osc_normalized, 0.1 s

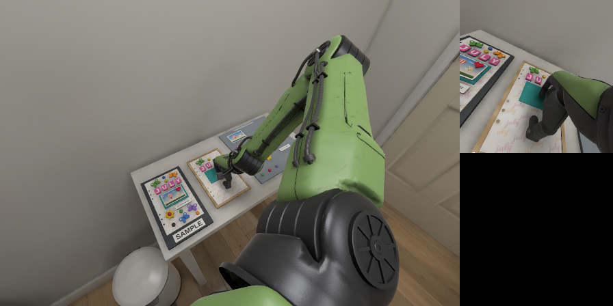R 382 -361 6, 4 14 -99, 91 -42 -2, 29, tips 16 16 107, 16 78 108, 7 44 74, -10 40 66. Base. Head -51 48. Camera 99 -62 607, 42 -52 -75, -78 -63 0

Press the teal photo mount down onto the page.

[0.006, -0.003, -0.006, 0.006, 0.004, 0.000, 0.38, 0.000, 0.000, 0.000, 0.000, 0.000, 0.000, 0.000, 0.000, 0.000, 0.000, 0.000, 0.000, 0.000, 0.000, 0.000, 0.000, 0.000]
